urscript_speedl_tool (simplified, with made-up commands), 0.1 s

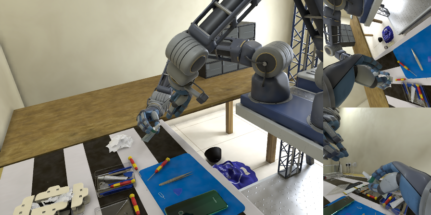R -75 399 698, 26 35 -90, -76 -50 -41, 15, tips 11 26 104, 19 53 105, 5 54 105, -8 37 47. L -4 322 645, -55 83 6, -47 -26 -84, 24, tips 13 -21 105, 20 -58 106, 6 -58 105, -8 -34 55. Camera 1225, -5 42 91, 99 11 0

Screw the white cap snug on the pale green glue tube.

right: speedl(in_tool([-0.078, -0.015, -0.025, 0.16, -0.99, 0.32]), a=5)
right: rq_move(253)
right: set_thumb([0.000, 0.000, 0.000])
right: set_index([0.000, 0.000, 0.000])
right: set_middle([0.000, 0.000, 0.000])
right: set_ring([0.000, 0.000, 0.000])
left: speedl(in_tool([0.061, 0.076, -0.075, -0.03, 0.32, -1.04]), a=5)
left: rq_move(177)
left: set_thumb([0.000, 0.000, 0.000])
left: set_index([0.000, 0.000, 0.000])
left: set_middle([0.000, 0.000, 0.000])
left: set_ring([0.000, 0.000, 0.000])
